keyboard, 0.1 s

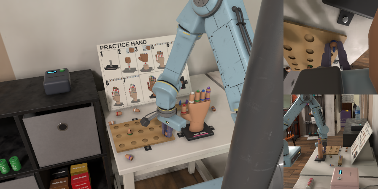R 73 583 697, 0 100 1, 69 1 -72, 14. Base. Camera 608, -2 51 86, 100 3 0

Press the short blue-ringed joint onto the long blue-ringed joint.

> r4 x5
